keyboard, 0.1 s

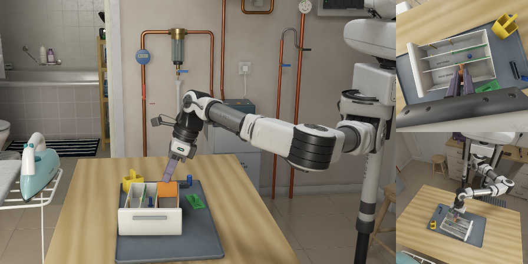R -82 495 1249, -37 93 -1, -2 0 100, 8. Camera 604, 0 28 96, 100 -1 0

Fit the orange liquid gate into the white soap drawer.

> f1 x3
